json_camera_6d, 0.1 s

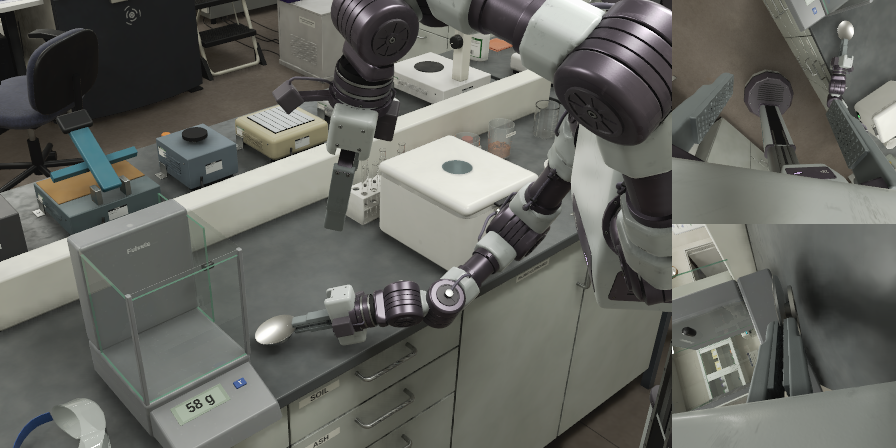R -88 199 1604, -95 21 24, 30 82 48, 3. L 8 -43 987, -14 72 68, 16 -66 74, 104. Camera 1055, -1 -85 -52
{"right": {"position": [-0.088, 0.199, 1.604], "rotation": [0.095, -0.524, 0.846, 0.303, 0.825, 0.477], "gripper": 0.003}, "left": {"position": [0.008, -0.043, 0.987], "rotation": [-0.977, -0.211, 0.029, 0.163, -0.657, 0.736], "gripper": 0.104}}

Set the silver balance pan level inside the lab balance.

{"right": {"position": [-0.089, 0.197, 1.602], "rotation": [0.094, -0.524, 0.847, 0.299, 0.826, 0.478], "gripper": 0.000}, "left": {"position": [0.008, -0.042, 0.987], "rotation": [-0.977, -0.212, 0.028, 0.163, -0.657, 0.736], "gripper": 0.104}}
